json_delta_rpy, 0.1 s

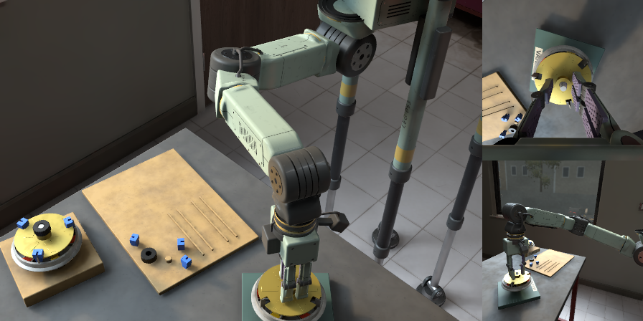R 583 493 920, 0 0 -100, 12 99 0, 34. Base. Camera 889 1048 1780, -27 -68 -68, -93 37 0

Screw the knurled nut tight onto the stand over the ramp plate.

{"arm": {"position": {"x": 0.5, "y": -0.2, "z": 7.5}}}
